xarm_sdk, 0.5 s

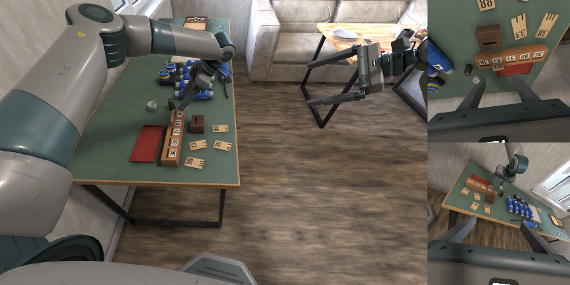R 705 -185 305, 20 81 -55, 91 6 42, 128. L 686 269 177, -12 59 -80, -98 -21 -1, 77. Camera 131 15 634, 62 14 -77, 22 -98 0
right.set_servo_cartesian([704.7, -184.5, 305.1, 142.3, -46.4, 122.9])
right.set_gripper_position(850)
left.set_servo_cartesian([685.9, 269.0, 176.5, -179.2, 36.8, -77.2])
left.set_gripper_position(509)

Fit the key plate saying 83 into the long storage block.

right.set_servo_cartesian([704.9, -184.2, 305.0, 142.3, -46.4, 122.9])
left.set_servo_cartesian([687.0, 266.2, 185.0, -179.3, 36.8, -77.1])
